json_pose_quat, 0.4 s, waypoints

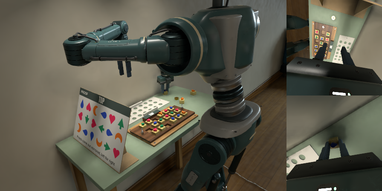R 577 -318 28, 15 -4 -99, -30 -96 0, 28. L 411 148 321, 0 1 -100, 100 -2 0, 46. Base. Camera -373 764 628, 68 -62 -40, -70 -71 -9
{"right": {"position": [0.577, -0.318, 0.028], "rotation": [0.010, 0.986, -0.149, 0.076], "gripper": 0.028}, "left": {"position": [0.411, 0.148, 0.321], "rotation": [0.002, -0.715, -0.699, -0.002], "gripper": 0.046}, "base": [0.000, 0.000, 0.000]}

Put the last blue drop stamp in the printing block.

{"right": {"position": [0.565, -0.307, 0.077], "rotation": [0.010, 0.987, -0.142, 0.077], "gripper": 0.026}}
